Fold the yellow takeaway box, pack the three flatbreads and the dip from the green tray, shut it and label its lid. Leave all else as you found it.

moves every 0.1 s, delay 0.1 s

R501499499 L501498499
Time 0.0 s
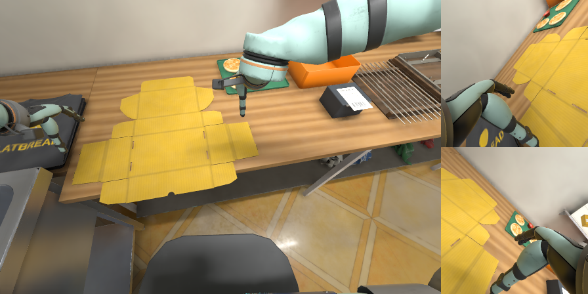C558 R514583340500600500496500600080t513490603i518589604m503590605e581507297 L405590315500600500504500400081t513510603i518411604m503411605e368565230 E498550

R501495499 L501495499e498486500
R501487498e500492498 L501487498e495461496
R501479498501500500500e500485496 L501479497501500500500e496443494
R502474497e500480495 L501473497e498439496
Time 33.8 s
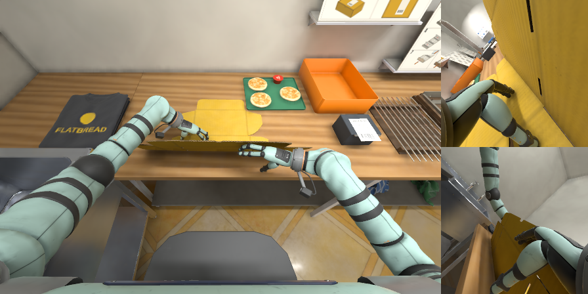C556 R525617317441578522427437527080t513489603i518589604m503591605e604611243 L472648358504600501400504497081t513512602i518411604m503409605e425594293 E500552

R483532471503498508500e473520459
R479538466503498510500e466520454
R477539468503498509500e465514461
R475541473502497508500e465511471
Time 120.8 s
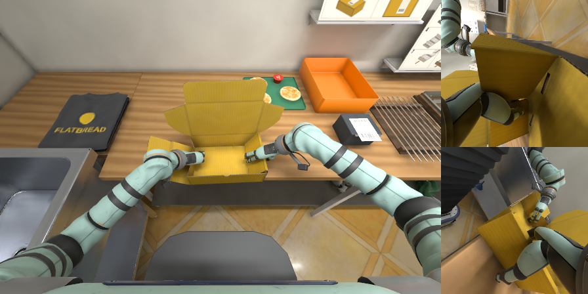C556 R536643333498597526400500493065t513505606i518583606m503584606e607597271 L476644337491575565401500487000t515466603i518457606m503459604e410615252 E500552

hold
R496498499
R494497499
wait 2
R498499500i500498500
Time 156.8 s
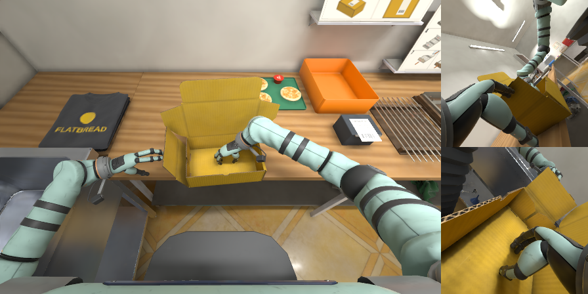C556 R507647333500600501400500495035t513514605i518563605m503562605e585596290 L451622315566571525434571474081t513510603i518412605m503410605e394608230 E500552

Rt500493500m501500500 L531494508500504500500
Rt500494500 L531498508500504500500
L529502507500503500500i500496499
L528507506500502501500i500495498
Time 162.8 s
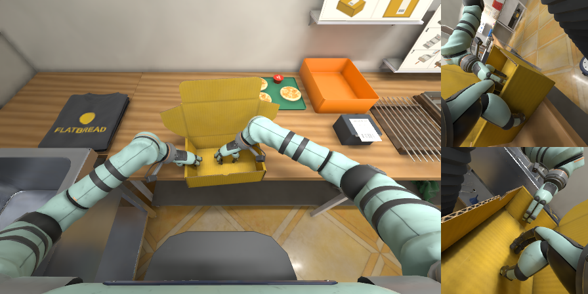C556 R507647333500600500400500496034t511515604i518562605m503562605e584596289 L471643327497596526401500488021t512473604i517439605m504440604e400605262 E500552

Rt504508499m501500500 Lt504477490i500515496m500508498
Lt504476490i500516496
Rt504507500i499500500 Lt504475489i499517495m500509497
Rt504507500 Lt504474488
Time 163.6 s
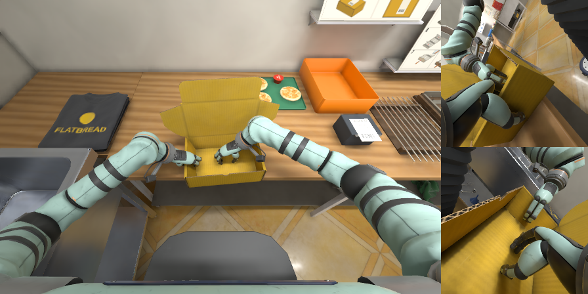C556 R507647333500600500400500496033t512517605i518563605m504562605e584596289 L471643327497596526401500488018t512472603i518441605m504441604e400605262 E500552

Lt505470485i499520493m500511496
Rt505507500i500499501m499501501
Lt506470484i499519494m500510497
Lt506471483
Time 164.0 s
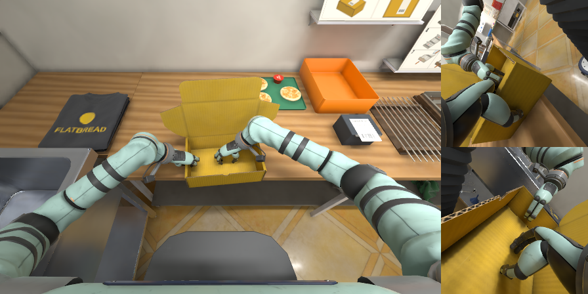C556 R507647333500600500400500496033t512516605i518562605m503562605e585596289 L470643326497596526401500488004t512466602i516450603m503449602e399605262 E500552

Lt506470483i501514495m500506499
Rt505508499 Lt506469482i501515494m501507498
Ri499500500 Lt506469481i500515494
Rm500501500 Lm501507497
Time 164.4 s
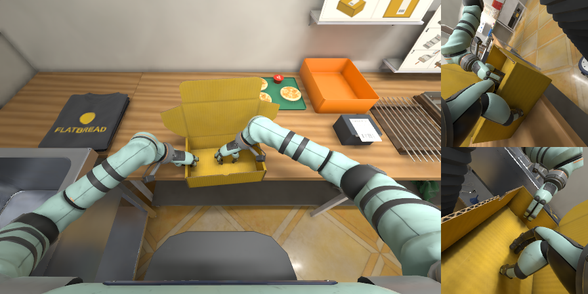C556 R507647333500600500400500496033t512516605i518561606m503562606e585596289 L470643327497596526401500488004t513466603i519450604m504449603e399604262 E500552

Rt505508498 Lt505471483
L502500499t504476488i500510496m500505498
Ri499501500 L500503499t504481491i500507498m500504499
L499505498t504484493i500505499m499503499
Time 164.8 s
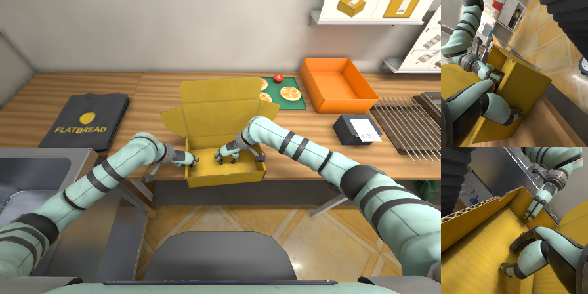C556 R506648333499600500400499496026t516522603i517561605m503561605e585597289 L470643327497596527401500488004t512466603i517449604m504449603e399605262 E500552

Rt499498500m501502500 L500508499t503487495i500504499m500502499
Rt497495501m501502501 L501509499t504490496i500503499
Rt496494502i500502501 L501508499t504491497m500503499
Rt496493502i501502501 L501507500t504492497i500502499
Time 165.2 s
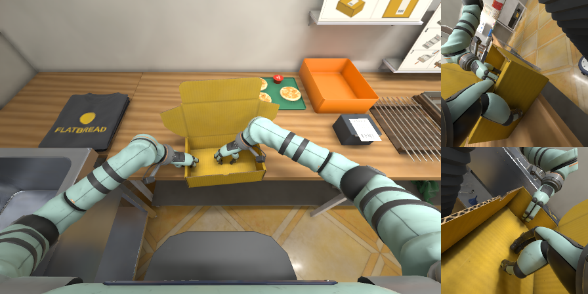C556 R506648333498600500400498496026t516523603i517561605m504562605e585597289 L470645327497596527401500488005t512466603i517448604m504448603e399605261 E500552

Rt495492502 L501508500t504492498
Rt495490501i501503501 L500509500i501501500m500502499
Rt494489501 L500510500t503491497
Rt493487501m500502501 L500510500t501491497i500504499m500500501
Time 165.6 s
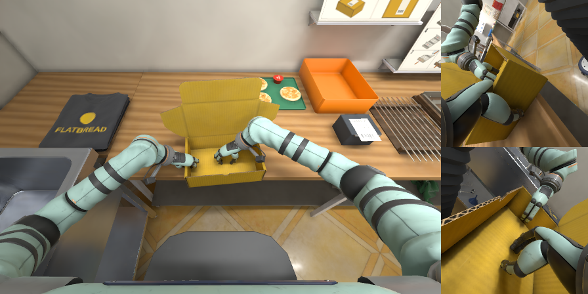C556 R506648333499600500400499497027t515522604i517561605m504562605e584597290 L470646327497596526401500488006t513467604i518448604m503448603e400605262 E500552

Rt493488501i502504501 L500510500
Rt494488501 L499511500500501500500
Rt494487501
hold
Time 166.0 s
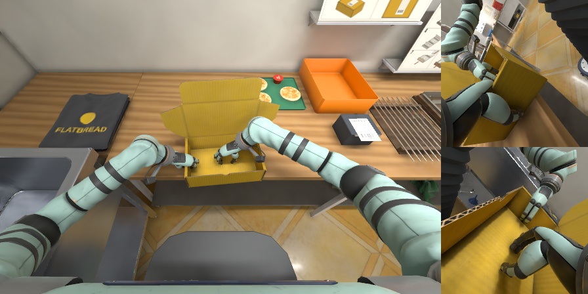C556 R506648333499600500400499497030t513519604i518561605m504562605e584597290 L470646327497597525401500488006t512467604i517449604m503448604e400605262 E500552

Rt494487500
Ri501504500 Li500503499
Rt495487500
Rt496488500i501506500m500503500
R503498500t497486500i501508501m500505501 L499506501t502491497
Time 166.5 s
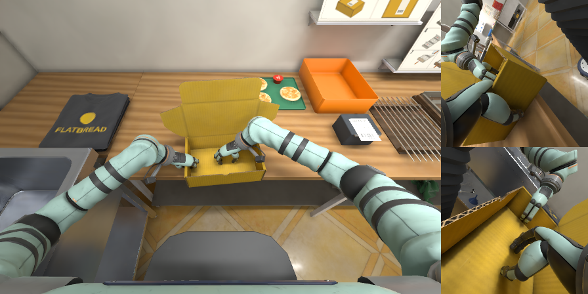C556 R506648333500600501400500497034t511515604i518562605m504562605e584597290 L470646327497597525401500488006t512467604i517449604m503448604e400605262 E500552

R503482500499499500500t498486500m500506501 L499501500
R502463501500498501500t502498500i500504500 L500500500
R503452500501497500500t504508500i499498499m500500499 L500500500i500504499m500502499
R510453498502497500500t504510500i499496499m500498499
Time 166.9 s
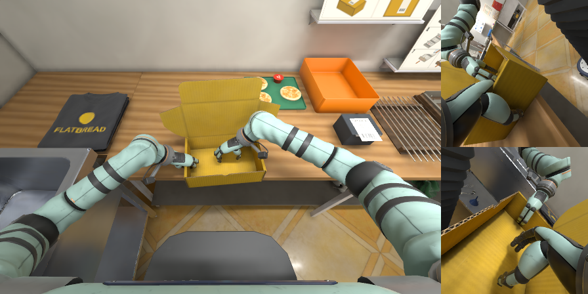C556 R507637332500600501400500495052t509504604i519569606m504568606e589590292 L470646326497597525401500488006t512466604i517449604m503448605e399605260 E500552

R519460498503497500500 Lt501491497i500505499
R531471499505497501500
R542482499507497501500
R546494500508498501500
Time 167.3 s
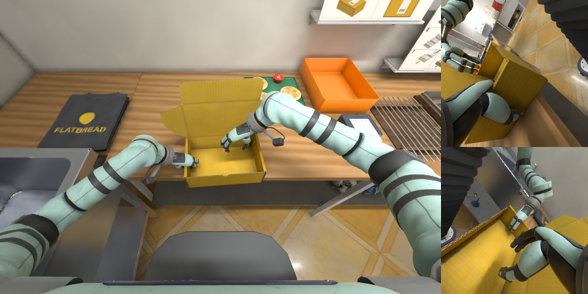C556 R518622332499600508400499491041t512512604i518566605m504566605e601583289 L470646326497597526401500488006t512466604i518449605m503448604e399605260 E500552

R544506500508498500500
R533519500507499500500
R519528500506500500500
R509532500505500500500
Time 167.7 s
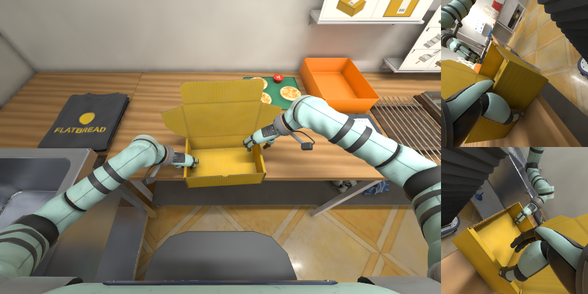C556 R534627333497598519401500489040t512513604i518566605m504566605e609586279 L469646326497597526401500488006t512466604i518449605m503448604e399605260 E500552

R503532499504500500500
R500528498503500500500e492520488
R499525498503500500500e492518489
R500517498
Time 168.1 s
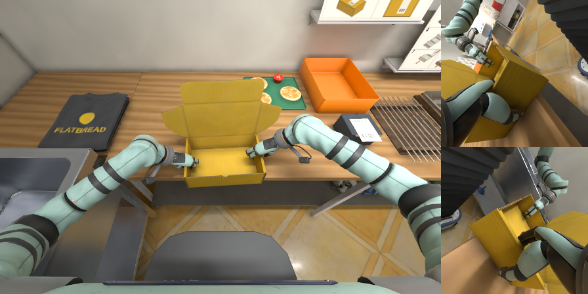C556 R535641333497597524401500488040t512513604i518566605m504566605e607594274 L470646326497597526401500488006t512466604i518449605m503447604e399605260 E500552

R500506499
R499500499501500500500
hold
Ri500499500m500499500 Lt501490496i500506498
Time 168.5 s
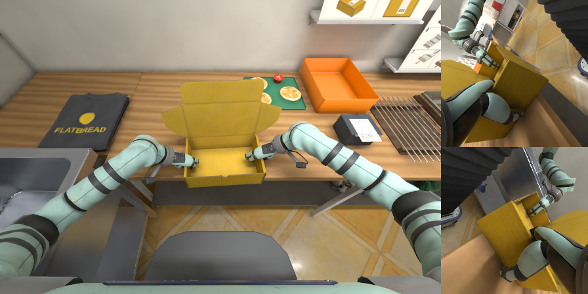C556 R535644333497597526401500488040t512513604i518566605m504566605e607595273 L470646326497597526401500488006t512466604i518449605m503448604e399605260 E500552

Rt500504500i500495500m500495500 Lt502485494i499509497m500504499
Lt502484493i499510496m500505498
Rt500504500m500495500
Rt500504500i500496500m500495500
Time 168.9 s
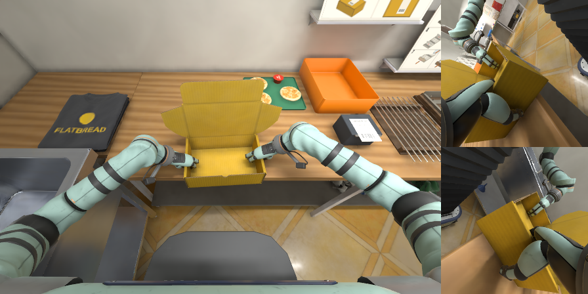C556 R535644333497597526401500488032t513516604i518561605m504561605e607595273 L470646326497597526401500488005t512466603i517449604m503448604e399605260 E500552

Rt500504500i500496500m500495500
Rt500504500i500496500m500495500
Rt500504500i500496500m500495500
Rt500504500i500496500m500495500
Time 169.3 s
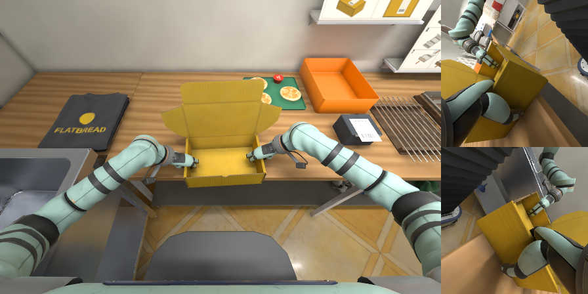C556 R535644333497597526401500488023t513520604i518557605m504555605e607595273 L470646326497597525401500488005t512466603i517449604m503448604e399605260 E500552

Rt500504500i500496500m500495500
Rt500504500i500496500m500495500
Rt500504500i500496500m500495500
Rt500504500i500496500m500495500
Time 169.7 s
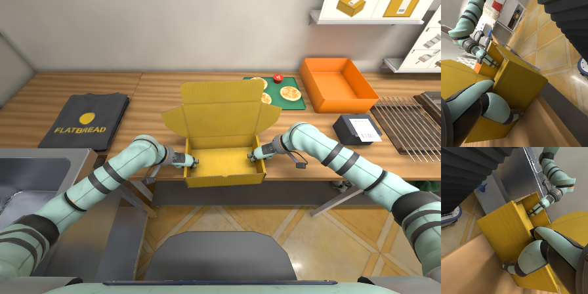C556 R535644333497597526401500488014t513524604i518552605m504550605e607595273 L470646326497597525401500488005t512466603i517449604m503448604e399605260 E500552

Rt500505500i500496500m500497500
Rt500505500i500496500m500500499
Rt500505500i500495500m500501499
Rt500502500i500499500m500499500
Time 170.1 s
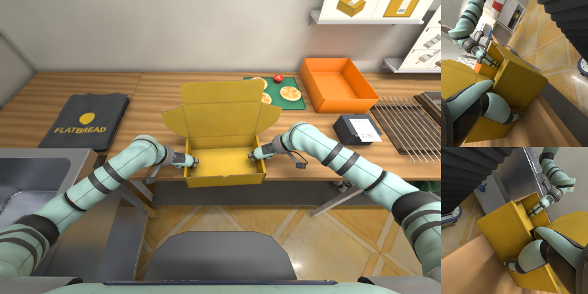C556 R535644333497597526401500488007t513529605i518549606m504549605e607595273 L470646326497597525401500488005t512466603i517449604m503448604e399605261 E500552

Rt500507497i499495498m500496499
Rt501514495i499491496m500493498
Rt502518493i499488495m500493497
Rt502517493
Rt502518493i499488495m500493497
hold
hold
Rm501493497
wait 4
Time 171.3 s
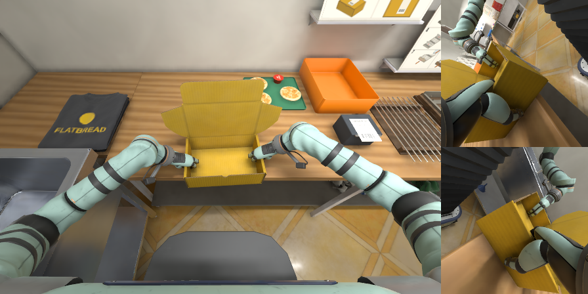C556 R535644333497597526401500488004t513530604i517547605m503547605e607595273 L470646326497597525401500488005t512466603i517449604m503448604e399605260 E500552

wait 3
L499500499
R502495499500501500500 L500496501
R503491499 L501491503501502501500
R506491500500503500500 L504490508501504501500t501485494i500510496
R510494501500506500500 L508494514501505500500
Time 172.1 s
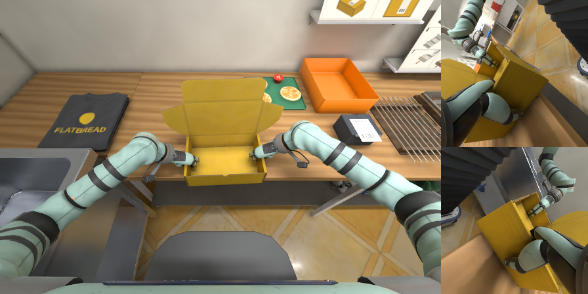C556 R536642333497597526400500491004t513531604i517547605m503547605e608594272 L471644328497597526400499491005t512465603i517449604m503448604e400604263 E500552

R513497501500507500500 L511496517501507500500
R513498501500507500500 L512497519500508500500
R513498502500508500500 L512497519500508500500
R513498502500508500500t501517493 L512497519501508500500
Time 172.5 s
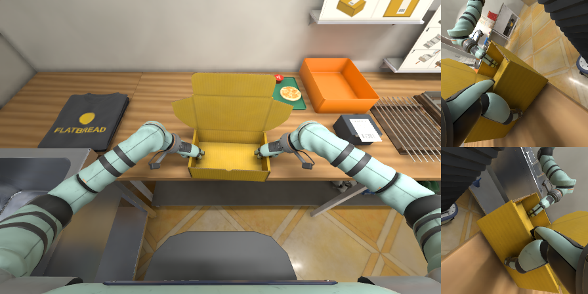C556 R542641334500597526400499502004t513531604i517547605m503547605e611593269 L476643336500597526400499502005t511465603i517449604m503447604e405601273 E500552

R512498502500508500500 L513497519501508500500
R512498502500508500500 L513497519500507500500
R512498501500507500500 L513497520500507499500
R511498502500507500500 L513498520501508499500
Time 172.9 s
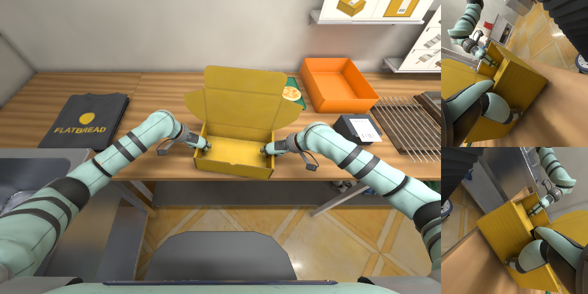C556 R547641336503597526401499513004t512531604i517548605m503547605e614592267 L482643345503597526401500513005t511465603i517449604m503447604e413599282 E500552

R511498502500508500500 L513498519501508500500
R511497502500508499500 L513497519501508500500
R511497502500508499500 L514497520501508500500
R510498502500508500500 L514497519500507500500
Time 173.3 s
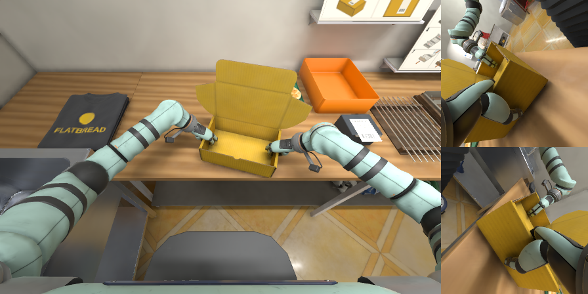C556 R552640337506597525403500525004t512531604i517548605m503547605e616592265 L488642354506596526403499526005t511465603i517448604m503447604e424594291 E500552

R507499501500505500500 L509497513500505500500
hold
L499498500
hold
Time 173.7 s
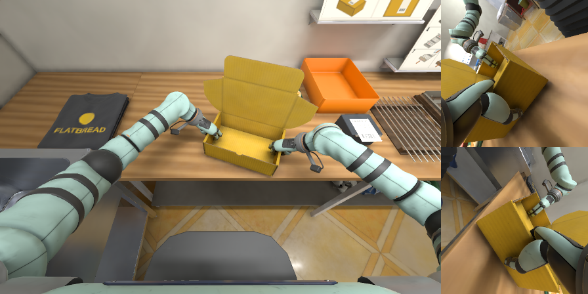C556 R554640338507597525404499529004t512531604i517548605m503547605e616591264 L490642358507597525405499530005t511465603i517448604m503447604e429592294 E500552

hold
B500498503
B501495512
B502490523
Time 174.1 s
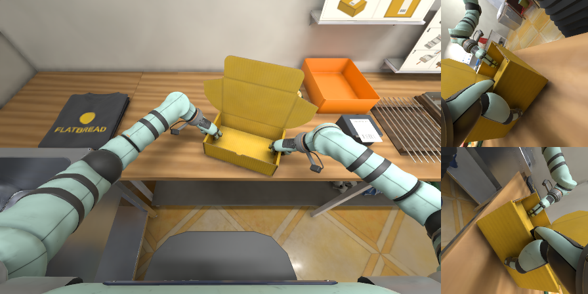C556 R554640338507597525404499529004t512531604i517548605m503547605e617591264 L491642358507597525405499530005t511465603i517448604m503447604e430592294 E500552

B503485533
B504480542
B505476552
Rt501516494m501492496 B506473559
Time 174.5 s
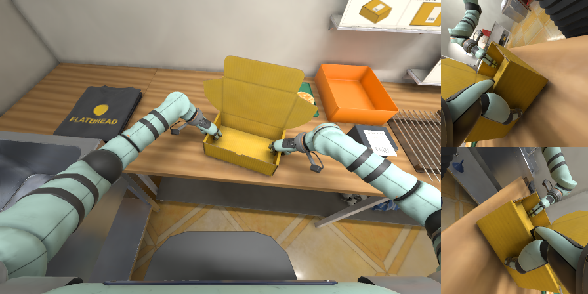C556 R554640338507597525404499529004t512531604i517548605m503547605e616591264 L491642358507596525405499530005t511465603i517448604m503447604e430592294 E500552

B507471566
L499499499 B508468572
B509466575
B509465577
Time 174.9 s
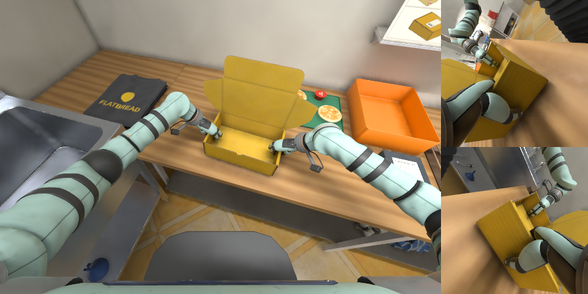C556 R554640338507597525404499529004t512531604i517548605m504547605e616591264 L491642358507596525405499530005t511465603i517449604m503447604e430592294 E500552

B509465579
B508465578
B508466576
B508468572
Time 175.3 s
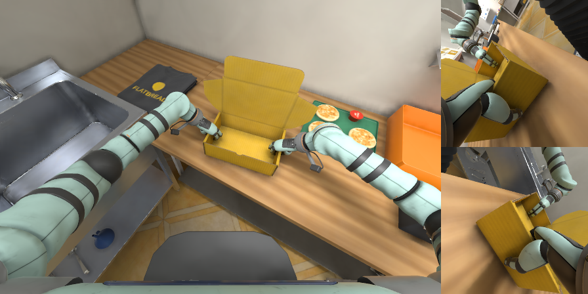C556 R553641338507597525404499529004t512531604i517548605m504547605e616591264 L490642358507597525405499530005t511465603i517449604m503447604e429592294 E500552

R499498499 B507470567
B506473560
B506476553
B505480543
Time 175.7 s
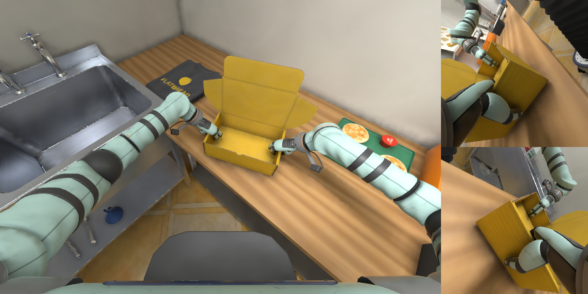C556 R553640338507597525404499529004t512531604i517548605m504547605e615591264 L490642358507597525405499530005t511465603i517448604m503447604e429592294 E500552

B503484534
B502489524
B501494513
hold
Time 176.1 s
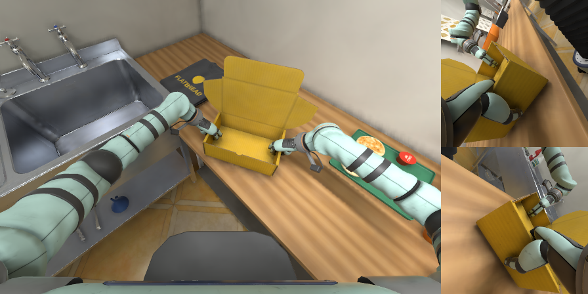C556 R553640338507597525404499529004t512531604i517548605m504547605e615591263 L490642358507597525405499530005t511465603i517448604m503447604e429592294 E500552

hold
hold
hold
hold
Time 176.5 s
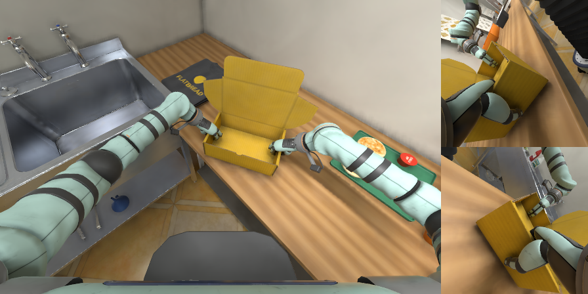C556 R554640338507597525404499529004t512531604i517548605m504547605e616591264 L491642358507597525405499530005t511465603i517448604m503447604e430592294 E500552

R498503500 L498503498t502487495i500512496
R496506501 L495507497499499499500
R496507500500499499500 L495508498
R497506499 L497506499
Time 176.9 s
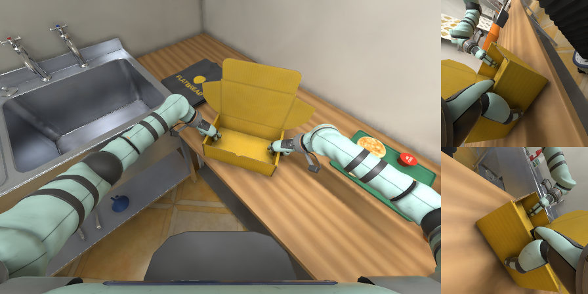C556 R553643338507597525404500529004t512531604i517547605m504547605e615593264 L489645357508597524404500529005t512466604i518449605m503448604e430593293 E500552

R499503499 L498503498
Lt501485494
hold
R499499499
